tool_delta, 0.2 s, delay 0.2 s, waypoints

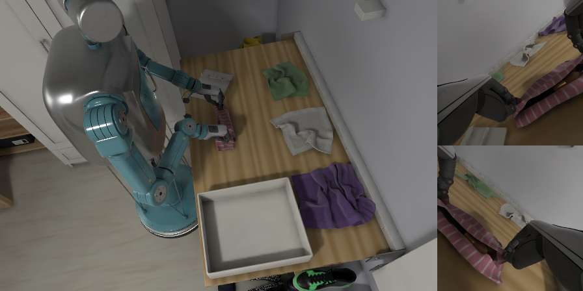R -92 1080 726, 18 98 11, 97 -19 13, 0, tips 17 42 123, 17 54 124, 3 44 124. L -118 1079 926, 20 98 -6, -97 19 -13, 0, tips 13 -47 121, 23 -53 125, 4 -54 125. Base. Camera 1915, -9 84 54, 99 11 0

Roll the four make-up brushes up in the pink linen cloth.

R500486499502500500500t503526487i503482492m502492495 L500514499498500500501t506477488i497520491m501511494 B500500500
